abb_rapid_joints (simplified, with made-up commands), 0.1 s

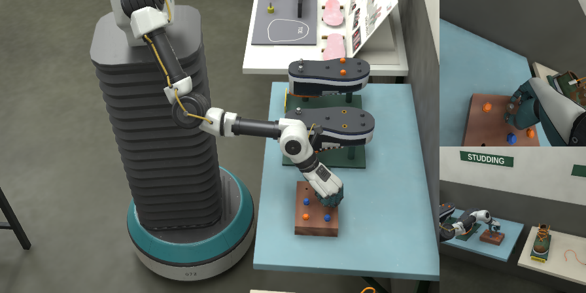R joints 16 33 67 13 -54 32, 488 -554 57, -1 1 -100, 79 -61 -1, 15, tips 15 25 125, 15 68 126, 6 43 74, -10 41 66, -22 39 60. Torso joints 441. Base. Camera 264 -1600 1338, -4 71 -70, 100 -2 -8
MoveAbsJ [16.3,33.3,67.3,13.5,-54.5,31.6], v10, fine, tool0;
g_MoveTo 15.3;
Set_thumb [15.1,25.3,124.8];
Set_index [14.7,68.1,125.7];
Set_middle [6.3,43.2,74.0];
Set_ring [-10.0,40.7,65.8];
Set_little [-21.7,39.4,59.6];
Set_torso [441.2];
Set_base [0.0,0.0,0.0];

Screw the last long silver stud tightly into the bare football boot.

MoveAbsJ [16.4,33.1,66.8,13.2,-54.0,31.6], v20, fine, tool0;
g_MoveTo 15.1;
Set_thumb [15.3,25.4,124.9];
Set_index [14.4,67.8,125.6];
Set_middle [6.3,43.3,74.2];
Set_ring [-10.0,40.4,65.2];
Set_little [-21.4,39.5,59.7];
Set_base [0.0,0.1,0.0];
